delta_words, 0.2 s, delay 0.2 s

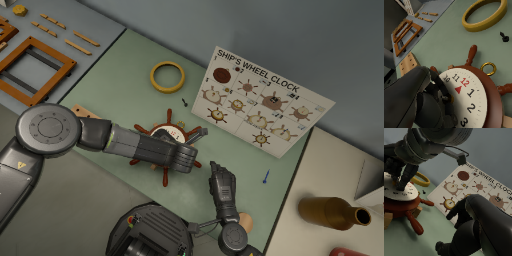R 109 692 70, -9 87 48, 2 -49 87, 30, tips 14 16 125, 15 77 125, 6 43 74, -10 40 66, -22 39 59. L -55 728 180, 0 100 0, 69 0 -72, 8, tips 17 -31 106, 18 -62 108, 7 -45 63, -10 -43 56, -22 -42 51. Base. Camera 788, 6 95 32, 100 -6 0

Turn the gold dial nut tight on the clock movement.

R right 0 tipaway 0 close 1t500500500i500501500m500501500r500500501l500500500 L left 1 cw 16 open 2t500502500i500499500m500500500r500500500l500500500 B500500500
